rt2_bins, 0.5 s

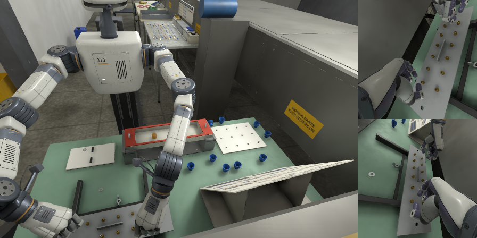R 723 -160 57, 0 0 -100, 34 94 0, 10, tips 18 29 106, 18 64 108, 6 43 74, -10 40 66, -21 39 60. L 769 83 57, 1 0 -100, -77 64 0, 10, tips 17 -29 106, 18 -64 108, 6 -44 74, -10 -40 66, -21 -39 60. Base. Camera 990 97 690, -73 21 -65, 24 97 5

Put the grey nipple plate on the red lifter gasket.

0 128 129 113 129 130 128 229 128 128 128 128 128 128 128 128 128 128 128 128 128 128 128 129 128 115 127 130 128 229 128 128 128 128 128 128 128 128 128 128 128 128 128 128 128 128 128 128
